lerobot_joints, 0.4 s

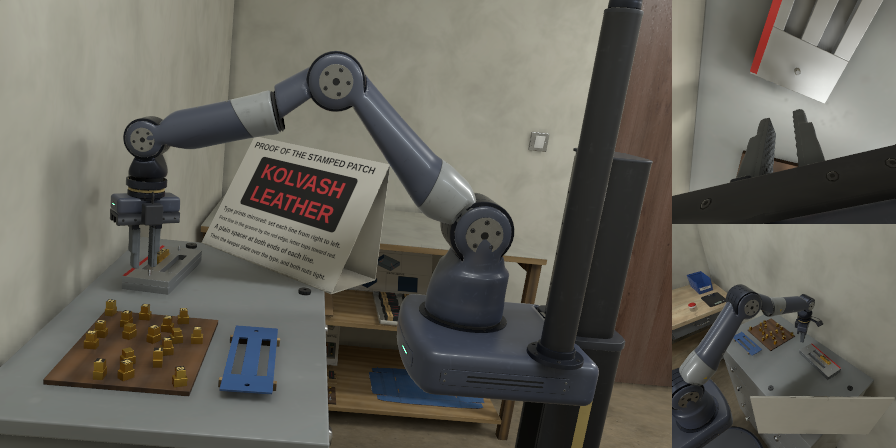R joints -1 55 52 0 72 56, 668 6 1021, 0 0 -100, -82 -57 0, 21. Torso joints 587. Base. Camera 377 1059 1379, -5 -97 -23, -99 2 11
{"j1.pos": -0.5, "j2.pos": 55.0, "j3.pos": 51.8, "j4.pos": -0.1, "j5.pos": 72.3, "j6.pos": 56.0, "grip.pos": 19, "t1.pos": 587.2, "forward.pos": 0.0, "left.pos": 0.0, "turn_left.pos": 0.0}

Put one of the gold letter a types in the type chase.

{"j1.pos": -10.7, "j2.pos": 55.6, "j3.pos": 51.3, "j4.pos": 0.0, "j5.pos": 72.2, "j6.pos": 34.0, "grip.pos": 19, "t1.pos": 587.2, "forward.pos": 0.0, "left.pos": -0.1, "turn_left.pos": 0.0}
